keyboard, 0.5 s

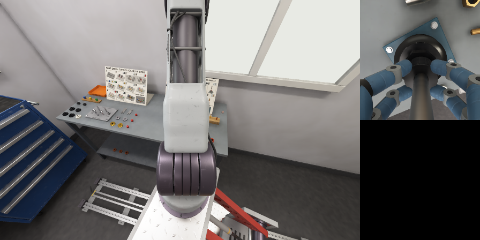R 14 596 587, 0 100 0, 76 0 -65, 22, tips 19 -17 145, 18 21 145, -18 20 145, -18 -17 145. Base. Camera 1518, 0 72 69, 100 0 0

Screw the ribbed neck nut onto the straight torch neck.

> e34 x14
